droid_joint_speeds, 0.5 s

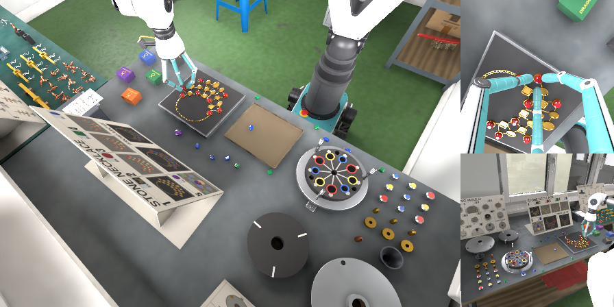R joints 105 83 -90 104 -90 92 26, 485 -427 43, 0 0 -100, -100 9 0, 17, tips 0 -15 200, 13 8 200, -12 8 200. Torso joints 188. Base. Camera 898 60 668, -37 -29 -88, -51 86 -7

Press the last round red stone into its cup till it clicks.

[0.00, 0.00, 0.01, 0.00, 0.00, 0.01, -0.01, 0.90, 0.000, 0.000, 0.000, 0.000, 0.000, 0.000, 0.000, 0.000, 0.000, 0.000, 0.000, 0.000, 0.000]
